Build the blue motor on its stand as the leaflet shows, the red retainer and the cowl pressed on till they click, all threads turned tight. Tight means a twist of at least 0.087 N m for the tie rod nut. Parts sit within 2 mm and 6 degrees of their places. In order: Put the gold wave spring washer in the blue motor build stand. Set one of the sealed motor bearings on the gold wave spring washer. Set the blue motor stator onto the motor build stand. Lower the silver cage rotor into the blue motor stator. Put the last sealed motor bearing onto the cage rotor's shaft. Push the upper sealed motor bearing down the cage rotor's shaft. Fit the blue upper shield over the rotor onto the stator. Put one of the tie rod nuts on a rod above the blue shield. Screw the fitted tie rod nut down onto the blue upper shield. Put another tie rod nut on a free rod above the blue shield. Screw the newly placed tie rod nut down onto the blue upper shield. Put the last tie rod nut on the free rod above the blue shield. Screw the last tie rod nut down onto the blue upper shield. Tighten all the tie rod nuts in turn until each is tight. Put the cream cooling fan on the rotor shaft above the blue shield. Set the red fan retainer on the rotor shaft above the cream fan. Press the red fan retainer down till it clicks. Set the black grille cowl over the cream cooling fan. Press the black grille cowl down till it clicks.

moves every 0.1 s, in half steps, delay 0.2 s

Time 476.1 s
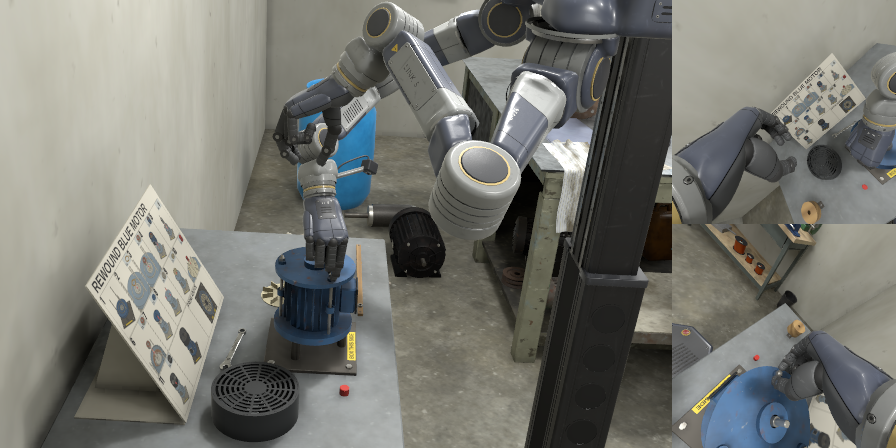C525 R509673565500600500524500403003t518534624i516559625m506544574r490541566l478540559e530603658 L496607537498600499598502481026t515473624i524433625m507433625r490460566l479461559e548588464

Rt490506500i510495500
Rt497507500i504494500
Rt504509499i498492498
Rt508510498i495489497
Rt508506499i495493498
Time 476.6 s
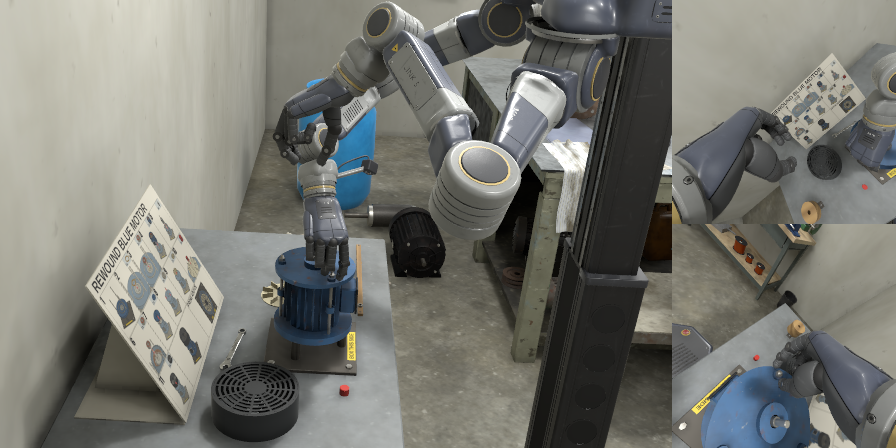C525 R509673565500600500524500403000t505536625i528557625m506544574r490541566l478540559e530603658 L496607537498600499598502481026t515473624i524433625m507433625r490460566l479461559e548588464

hold
Rt508505499
Ri497495497
Rt509506498i497494497
Rt509507497i496494497
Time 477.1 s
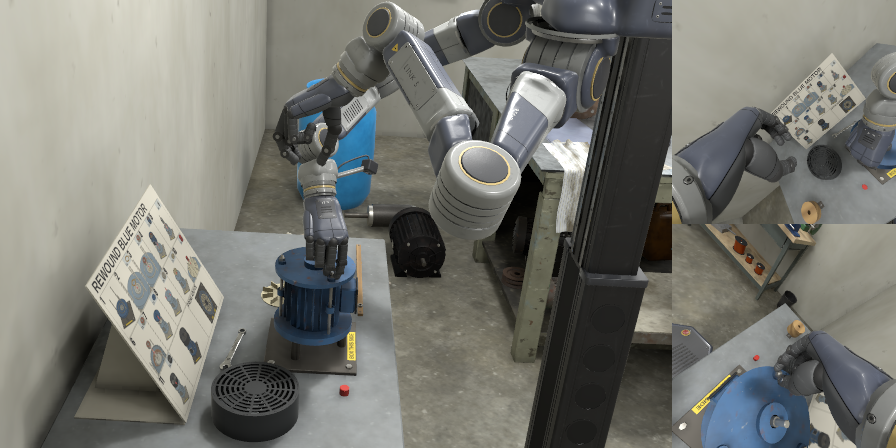C525 R509673565500600500524500403000t509539625i523554625m506544574r490541566l478540559e530603658 L497607537498600499598502481026t515473624i524433625m507433625r490460566l479461559e548588464

Rt509508497
Ri497493498
Rt507510497
Rt503499500i498502500
Rt503496500i499504500
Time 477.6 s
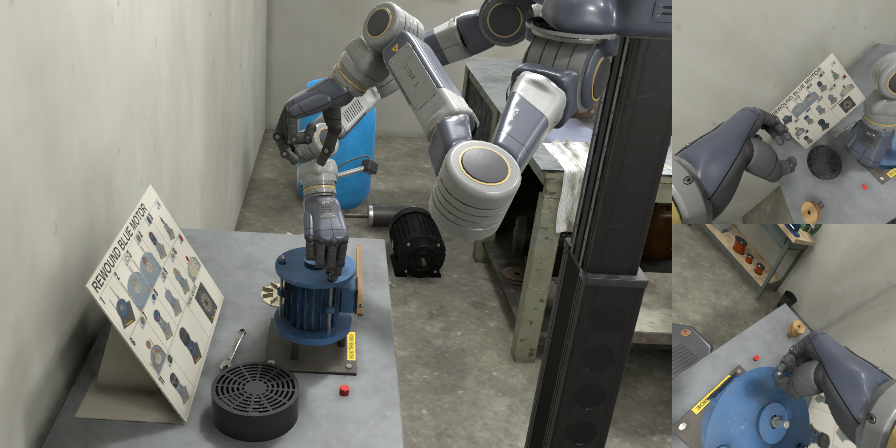C525 R509673565500600500524500403000t514537625i518556625m506544574r490541566l478540559e530603658 L496607537498600499598502481026t515473624i524433625m507433625r490460566l479461559e548588464

Rt501495500i499505500
Rt499496500i501504500
Rt493498500i506502500
Rt489502500i510498500
Rt488505500i511495500
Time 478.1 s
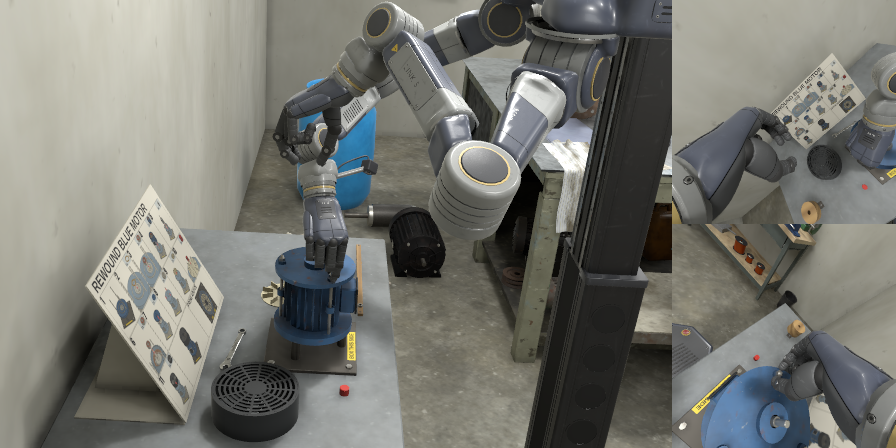C525 R509673565500600500524500403005t518532625i516561625m506544574r490541566l478540559e530603658 L496607537498600499598502481026t515473624i524433625m507433625r490460566l479461559e548588464

Rt493507499i506494499
Rt501509499i500492499
Rt507510499i495490498
Rt508510498i494490497
Rt508505499i496495498
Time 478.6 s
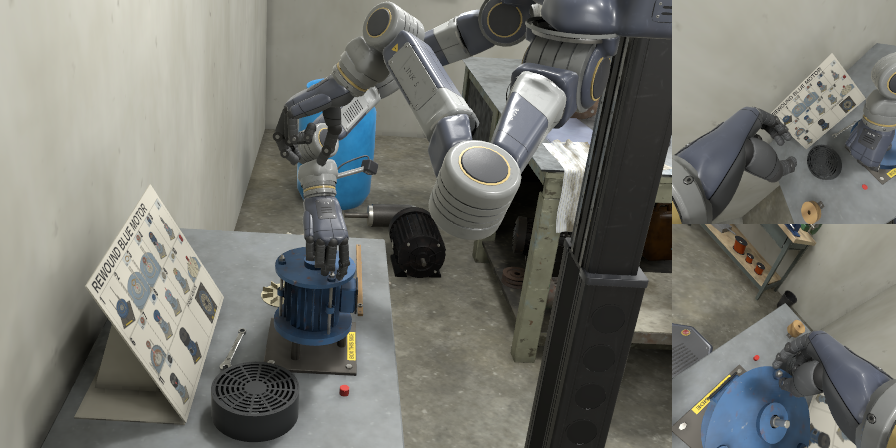C525 R509673565500600500524500403000t505537624i528557625m506544574r490541566l478540559e530603658 L496607537498600499598502481026t515473624i524433625m507433625r490460566l479461559e548588464

hold
Rt509505499i498495498
Rt509506498i497495497
Ri496494497
Rt509507497
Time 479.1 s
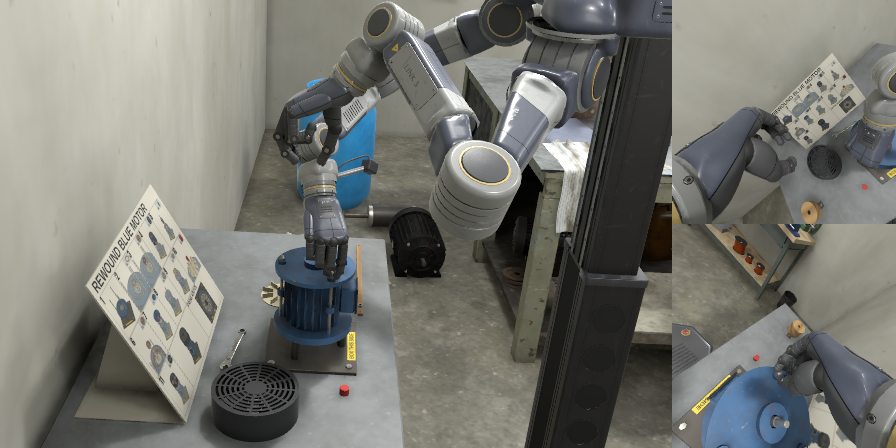C525 R509673565500600500524500403000t509540624i523554625m506544574r490541566l478540559e530603658 L497607537498600499598502481026t515473624i524433625m507433625r490460566l479461559e548588464

Ri497492497
Rt508509497
hold
Rt503498500i499503500
Rt502495500i499507501
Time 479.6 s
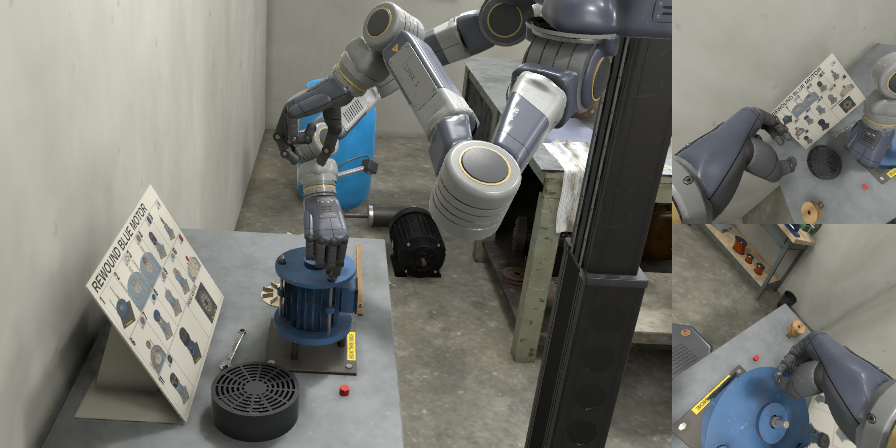C525 R509673565500600500524500403000t515537624i517556625m506544574r490541566l478540559e530603658 L497607537498600499598502481026t515473624i524433625m507433625r490460566l479461559e548588464

Rt500494500
Rt495496500i503504500
Rt490500500i509499500
Rt487505500i511496500
Rt491507500i508494500
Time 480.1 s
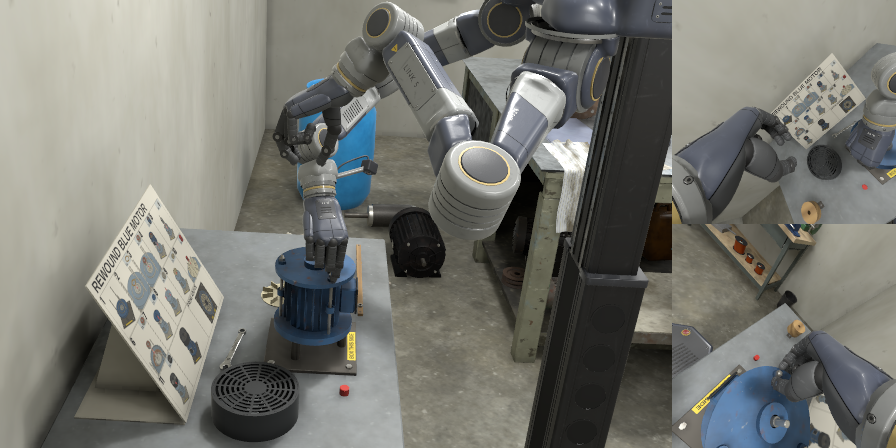C525 R509673565500600500524500403005t518532624i516561625m506544574r490541566l478540559e530603658 L496607537498600499598502481026t515473624i524433625m507433625r490460566l479461559e548588464

Rt498508500i502493499
Rt505509499i497491498
Rt508510498i495490497
Rt508505499i496494498
Rt508504499
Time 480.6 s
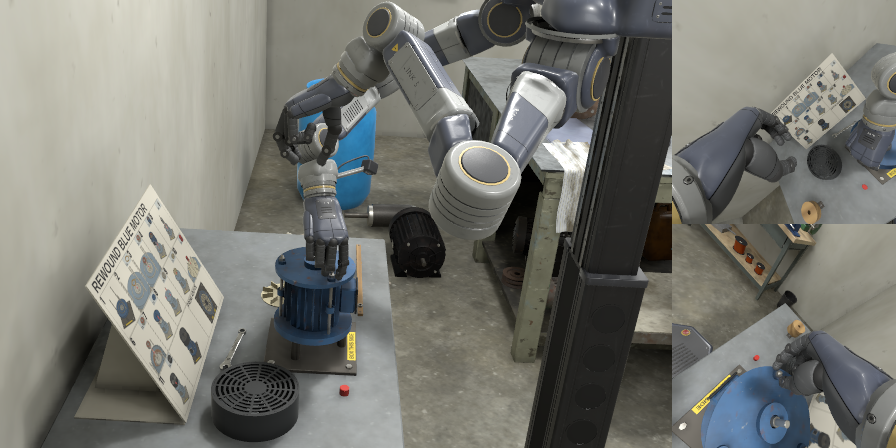C525 R509673565500600500524500403000t506540625i526554625m506544574r490541566l478540559e530603658 L496607537498600499598502481026t515473624i524433625m507433625r490460566l479461559e548588464

Ri497495498
Rt508505498
Rt509506498i497495497
Rt509507497i497494497
Rt509508497i496493497
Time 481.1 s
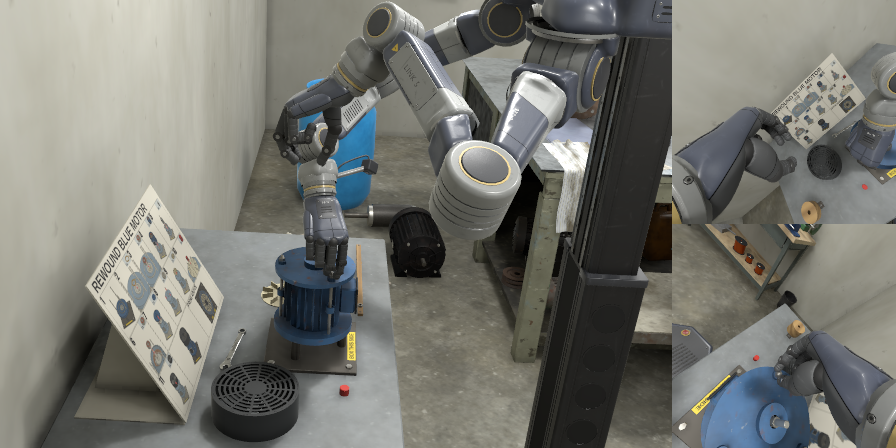C525 R509673565500600500524500403000t509539624i522554625m506544574r490541566l478540559e530603658 L497607537498600499598502481026t515473624i524433625m507433625r490460566l479461559e548588464

hold
Rt507509497
Rt503498500i499503500
Rt502494501i499507501
Rt501493500i499507500
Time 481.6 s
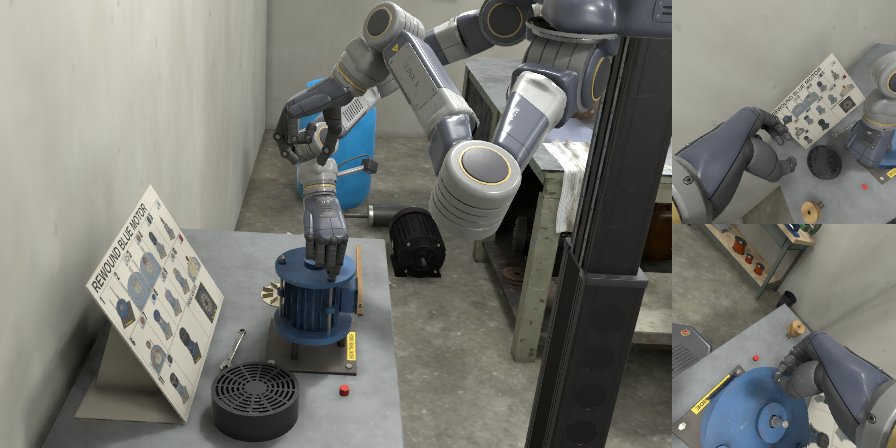C525 R508673565500600500524500403000t516538624i516555624m506544574r490541566l478540559e530603658 L497607537498600499598502481026t515473624i524433625m507433625r490460566l479461559e548588464

Rt498495500i502505500
Rt492499500i507501500
Rt488503500i510497500
Rt489506500i510495500
Rt495507500i505494500
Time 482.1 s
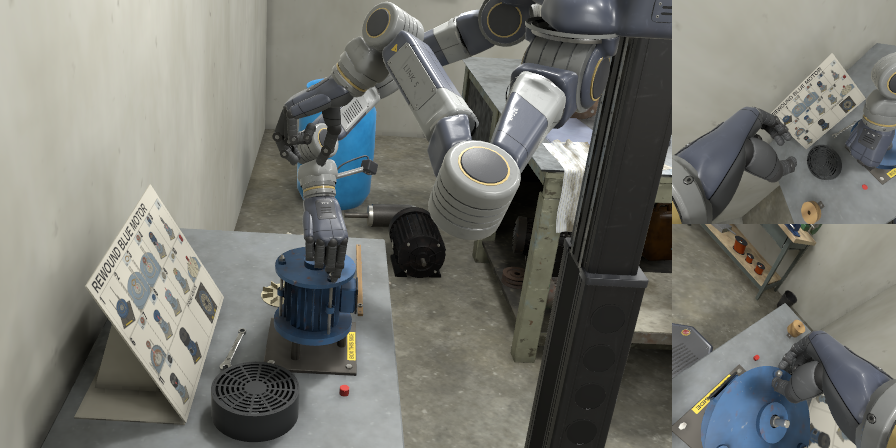C525 R508673565500600500524500403006t517531624i517562625m506544574r490541566l478540559e530603658 L496607537498600499598502481026t515473624i524433625m507433625r490460566l479461559e548588464

Rt502509500i499492499
Rt507510499i495490498
Rt509507499i495492498
hold
Rt508504499i497495498
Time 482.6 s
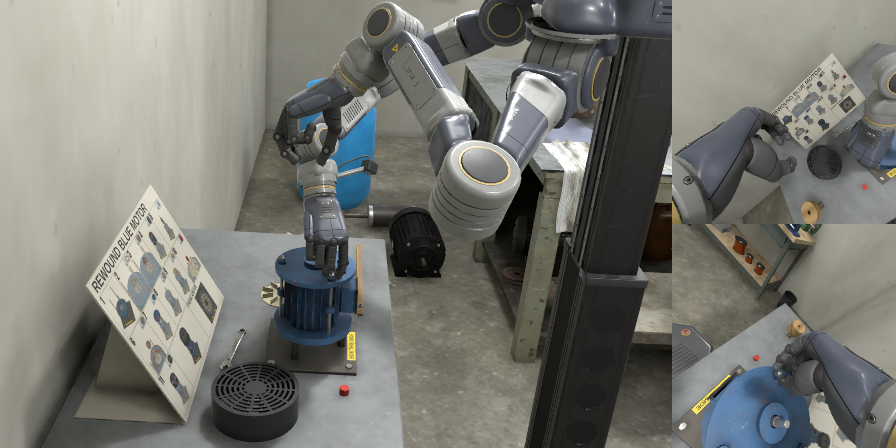C525 R509673565500600500524500403000t507540625i525553625m506544574r490541566l478540559e530603658 L496607537498600499598502481026t515473624i524433625m507433625r490460566l479461559e548588464

hold
Rt507506498i497495497
Rt507507498
Rt508507497i497494497
hold
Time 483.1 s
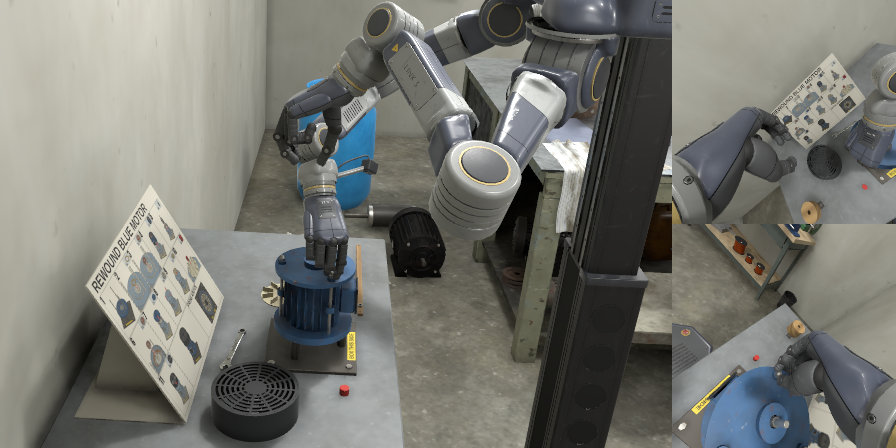C525 R509673565500600500524500403000t510539625i522554625m506544574r490541566l478540559e530603658 L496607537498600499598502481026t515473624i524433625m507433625r490460566l479461559e548588464

Ri498493497
Rt502499500i499502500
Rt500497500i500504500
Rt499495500i501506500
Rt498496500i502504500
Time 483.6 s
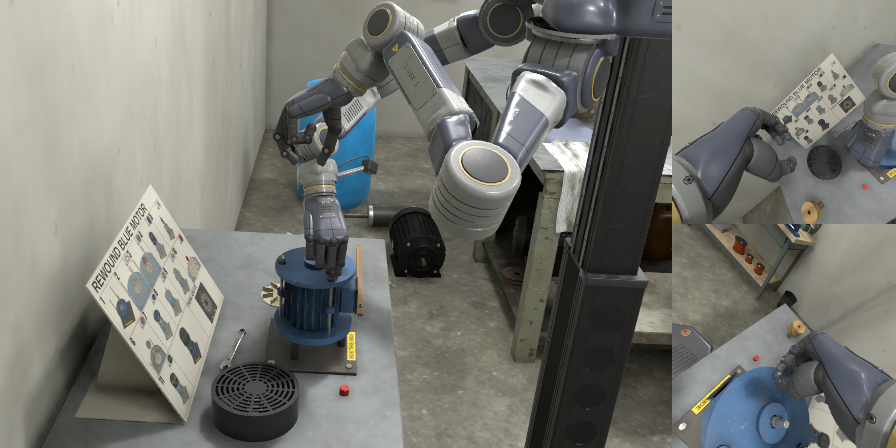C525 R509673565500600500524500403000t513537624i519556625m506544574r490541566l478540559e530603658 L497607537498600499598502481026t515473624i524433625m507433625r490460566l479461559e548588464

Rt496498500i505501500
Rt493502500i506498500
Rt493505500i507496500
Rt496506500i504495500
Rt501507499i500493499
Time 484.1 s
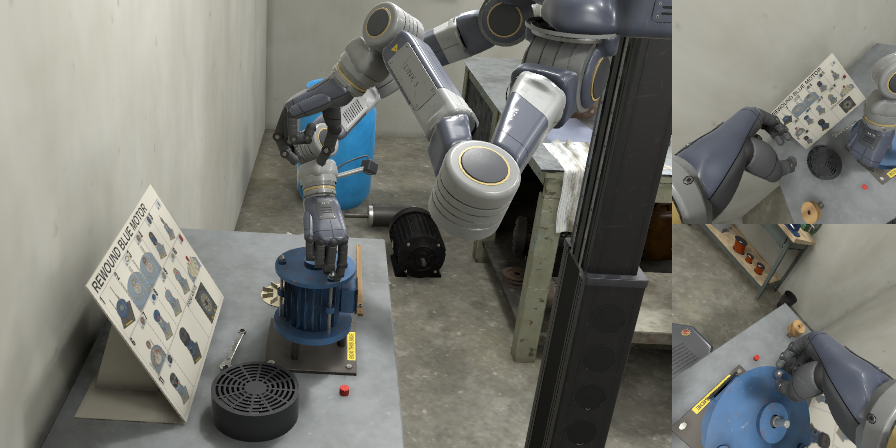C525 R509673565500600500524500403005t510532624i522561625m506544574r490541566l478540559e530603658 L496607537498600499598502481026t515473624i524433625m507433625r490460566l479461559e548588464

Rt506509499i496491498
Rt508509498i494490497
Rt508505500i496494499
Ri498495499
R502502501i499496498
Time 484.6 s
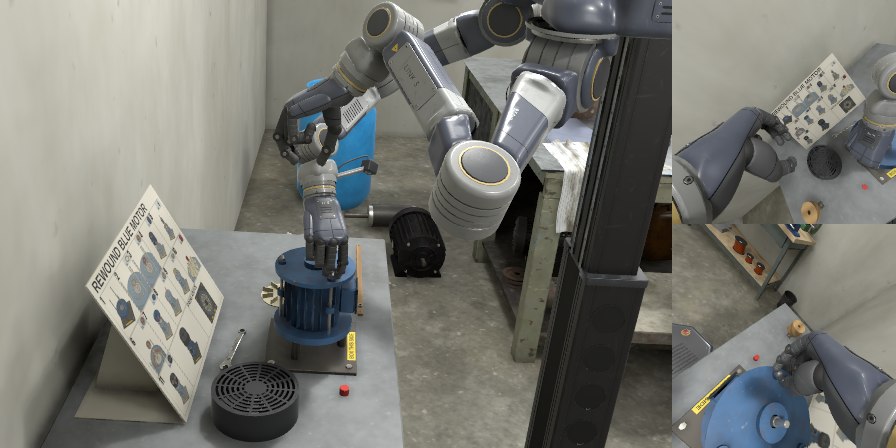C525 R509673565500600500524500403000t507541624i525553624m506544574r490541566l478540559e530603658 L496607537498600499598502481026t515473624i524433625m507433625r490460566l479461559e548588464

Rt507505499i498496498
Ri498496498
hold
hold
Rt507506498
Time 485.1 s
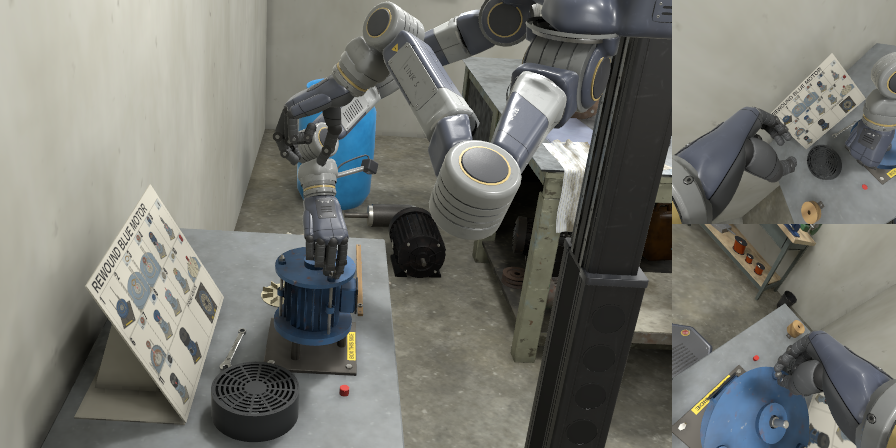C525 R509673565500600500524500403000t509539625i523553625m506544574r490541566l478540559e530603658 L496607537498600499598502481026t515473624i524433625m507433625r490460566l479461559e548588464

Ri498495498
Rt504506498i499495498
Rt500501499i501500499
Rt496496500i504505500
Ri503506501
Rt500494501i500506501
Rt505495500i495505500
Rt508496500i492504500
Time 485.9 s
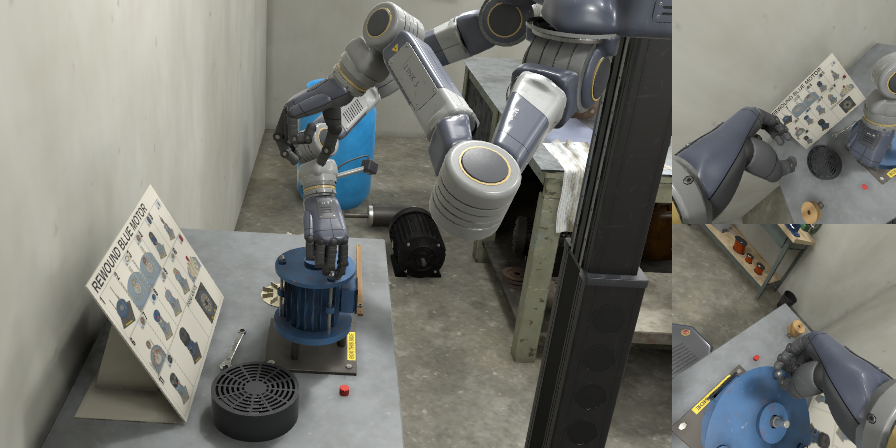C525 R509673565500600500524500403000t507538624i525556624m506544574r490541566l478540559e530603658 L496607537498600499598502481026t515473624i524433625m507433625r490460566l479461559e548588464

Rt499500500i501500500
Rt500500501i499500500
Rt503499500i496501500m500500501r500499500l501499500
hold
R503492502t504497500i496503501
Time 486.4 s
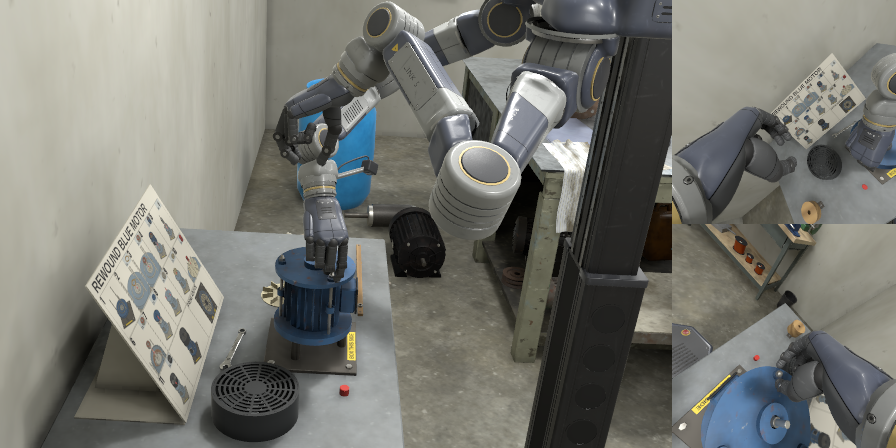C525 R509673565500600500524500403005t510533625i522561625m506544574r490541566l478540559e530603658 L497607537498600499598502481026t515473624i524433625m507433625r490460566l479461559e548588464

R505472508500496500500t501497500i498502500
R509456520500490500500e494476518
R525458548500480500500e505476538
R541470576500470500500e522484553
R549486590500466500500e535492558
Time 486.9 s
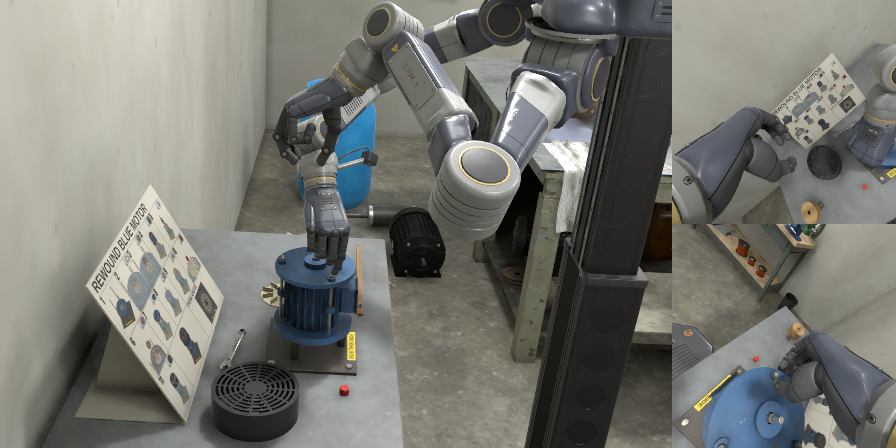C525 R509668567500600500528500404009t515530625i515564625m506544575r490540566l479539559e530601660 L496607537498600499598502481026t515473624i524433625m507433625r490460566l479461559e548588464

R552504592500464500500e540498554
R551524591501466498500e541504545
R545544585501468498500e540510535
R536560575501468498500e533514522
R526572569501470498500e524518510
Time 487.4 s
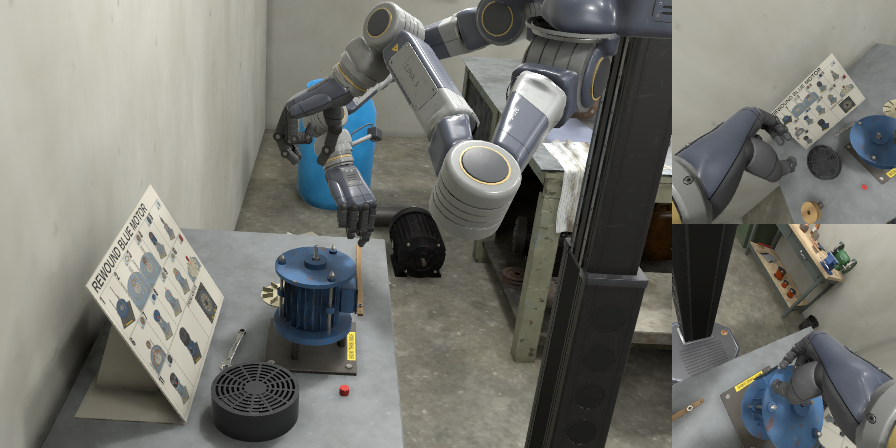C525 R521667590500600500555500417010t515529624i515564625m506544575r490540566l479539559e539599675 L497607537498600499598502481026t515473624i524433625m507433625r490460566l479461559e548588464

R517582561500472500500e517522499
R511588556500474500500e509526489
R506590552502474501500e502528478
R501590545502476501500e495530469
R497588536500480500500e492532463
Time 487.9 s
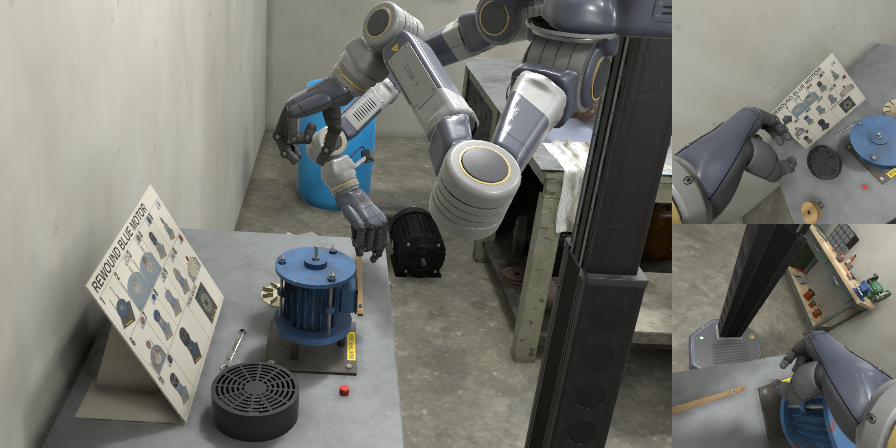C525 R527687608500600500576500435010t515529624i515564625m506544575r490540566l479539559e546604678 L496607537498600499598502481026t515473624i524433625m507433625r490460566l479461559e548588464

R498578527500484500500e493532461
R501558514e494524466
R501538505502496501500e495516476
R502520501
R501510498
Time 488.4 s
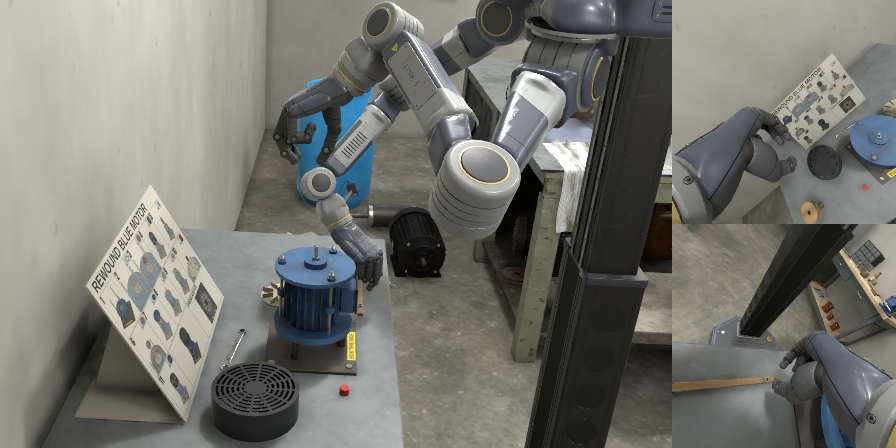C525 R527708617501600500585499448010t515529624i515564625m506544575r490540566l479539559e545612669 L496607537498600499598502481026t515473624i524433625m507433625r490460566l479461559e548588464

hold
hold
hold
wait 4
R500516500499500502500
R500530500499498502500
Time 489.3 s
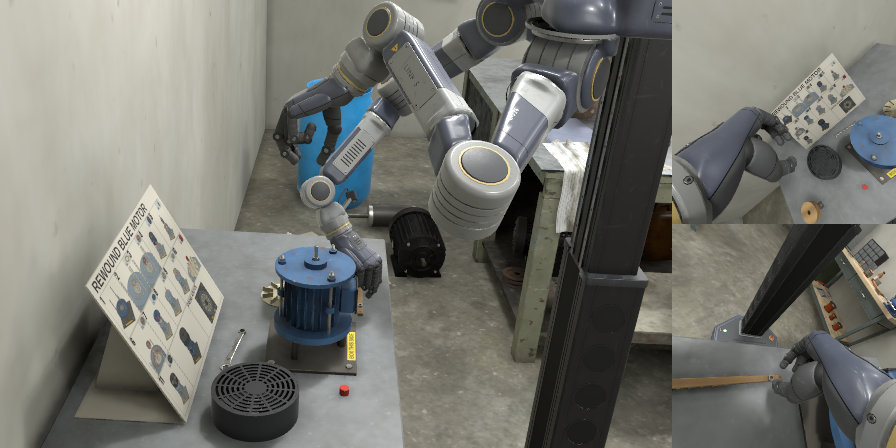C525 R527712617500600501586500449010t515529624i515564625m506544575r490540566l479539559e545614667 L496607537498600499598502481026t515473624i524433625m507433625r490460566l479461559e548588464

R503532499
R503526499
R500518500
R502510501
hold
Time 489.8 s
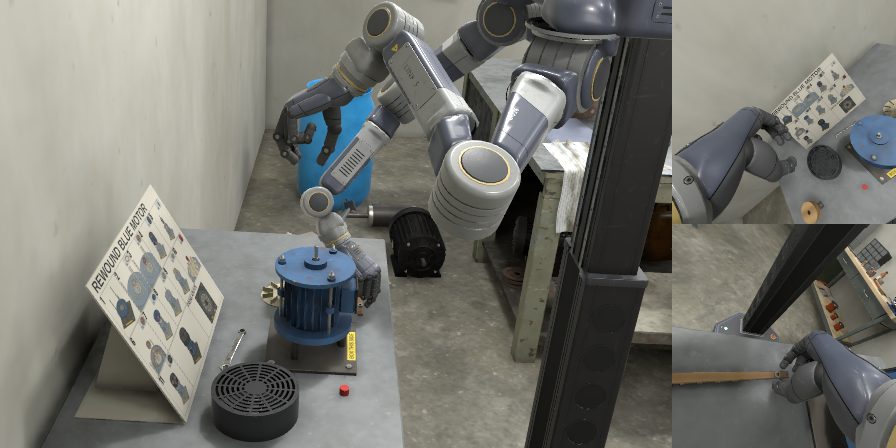C525 R526719617500600500586500450010t515529624i515564625m506544575r490540566l479539559e545617662 L496607537498600499598502481026t515473624i524433625m507433625r490460566l479461559e548588464

R503500499
hold
hold
Rt500505500i500497500
Rt500506500i500496500
Rt500506500
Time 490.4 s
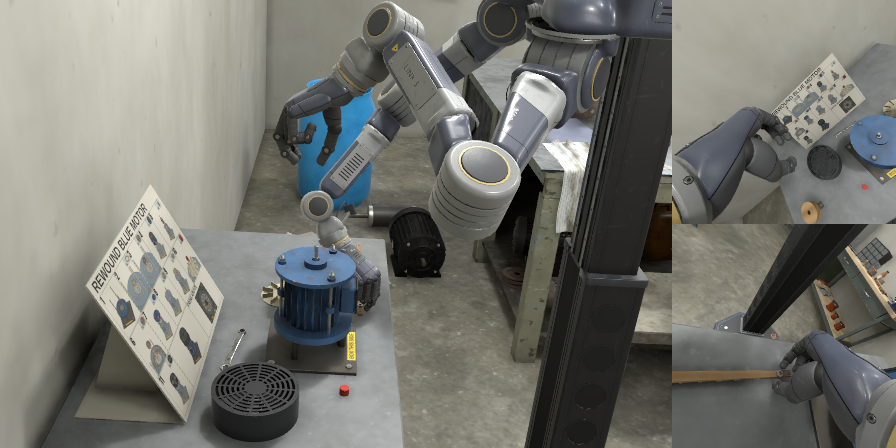C525 R526721617500600500586500450010t515529624i515564625m506544575r490540566l479539559e545618661 L496607537498600499598502481026t515473624i524433625m507433625r490460566l479461559e548588464

Rt500505500i500496500
Rt500501500i500501500
Rt501504499i501496499m500500499r500500499
Rt501507498i501493498m500500497r500500497l500500498
hold
Rt501507498m500500497r500500497l500500497
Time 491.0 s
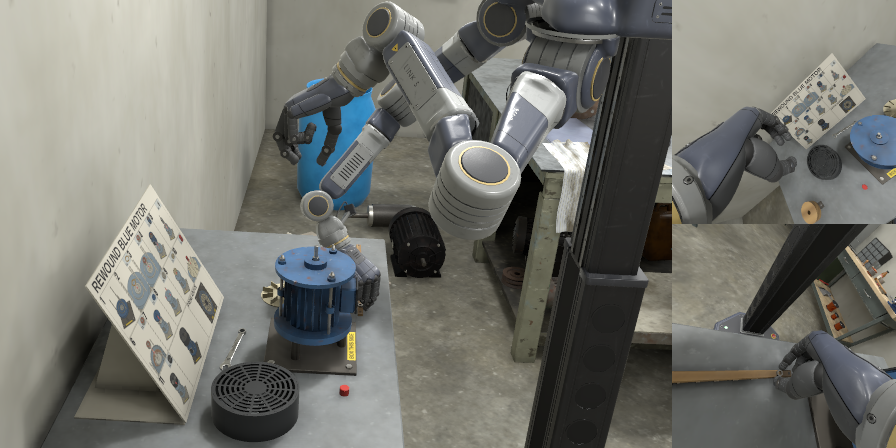C525 R526720617500600500586500450002t515535625i516560625m506544574r490540566l479539559e545618661 L496607537498600499598502481026t515473624i524433625m507433625r490460566l479461559e548588464

Rt501507498m500500497r500500497
Ri501495499m500500497r500500497l501501498
Rm500500497l501501498
Rm500500497r500501498l500501498
hold
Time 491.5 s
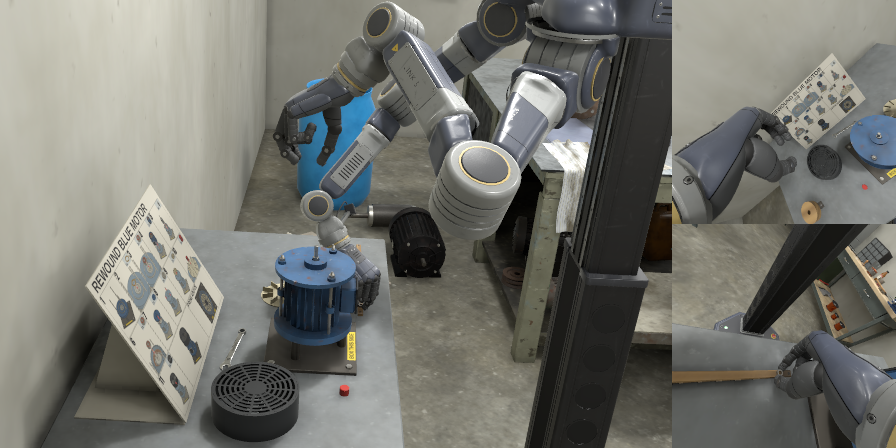C525 R526720617500600500586500450000t514537624i516559625m507544569r490540561l479540556e545618661 L496607537498600499598502481026t515473624i524433625m507433625r490460566l479461559e548588464

hold
R502478501
R502452501500502500500e499476532
R499430497500508500500t502507498i501493498m500500499r499501499e500466547
R498414492498514499500t502508497i501491497m500500498l500501499e502462550
R494406487498518499500t502509497m500500497r500501498l500501498e505460547
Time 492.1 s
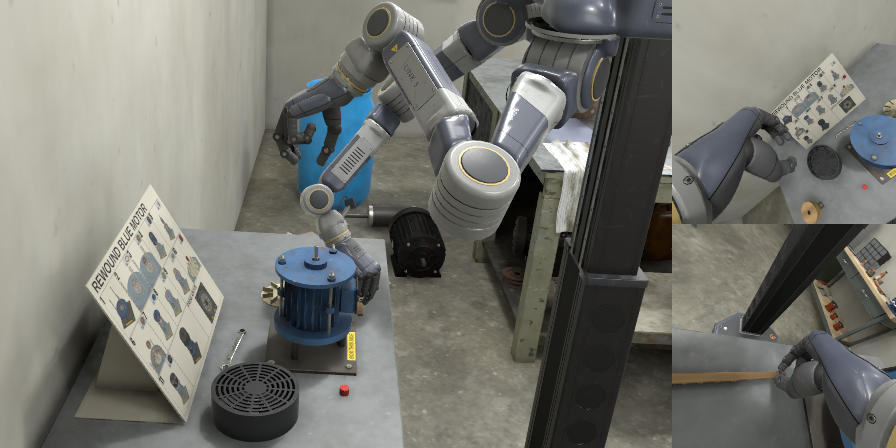C525 R526715617500600500586500449000t515537624i516559625m507544567r490541560l479540554e545615665 L496607537498600499598502481026t515473624i524433625m507433625r490460566l479461559e548588464

R491404480500520500500e502462539
R488404474500520500500m500500498r500501498l500501498e498464531
R482406471500520500500e493466524
R478410466500520500500e487468513
R474414461500522500500e482472503
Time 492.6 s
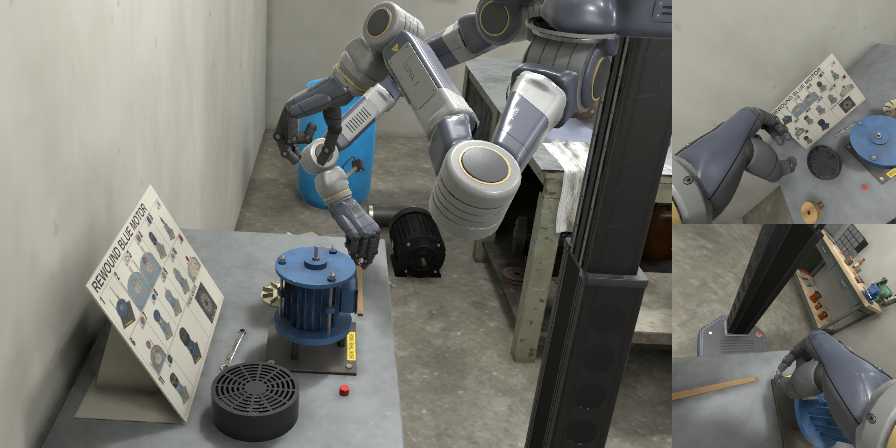C525 R524693613499600500578500437000t515538624i516558625m507544564r490542558l478541552e546605677 L497607537498600499598502481026t515473624i524433625m507433625r490460566l479461559e548588464

R468422453498524499500e475474495
R460432446498526499500
R454454445500528500500
R456478448500526500500
R471502466500518500500
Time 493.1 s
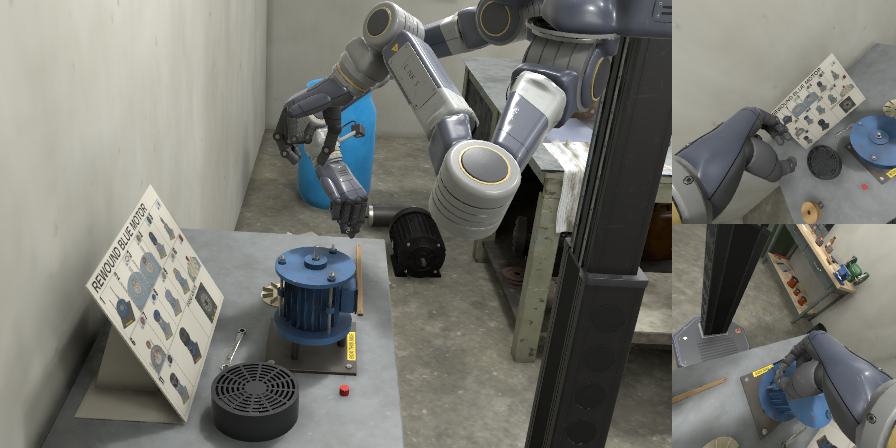C525 R515668601500600500561500420000t515538624i516558625m507545563r490543557l478542551e541597678 L496607537498600499598502481026t515473624i524433625m507433625r490460566l479461559e548588464

R489518484
R499518497499502502500
R502512501499502502500
hold
hold
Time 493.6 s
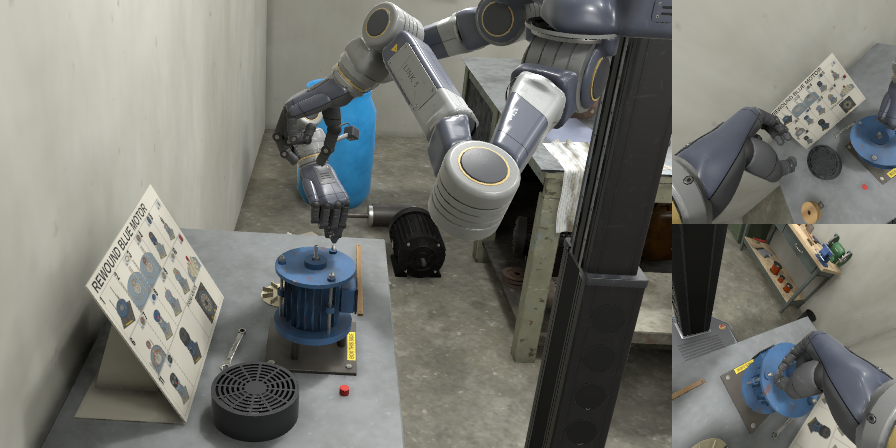C525 R508668592500600500549500413000t515538624i516558625m507545563r490543557l478542551e537598673 L496607537498600499598502481026t515473624i524433625m507433625r490460566l479461559e548588464

hold
R507504504
R510508506
R509508505e500500500
R503506502e497496498
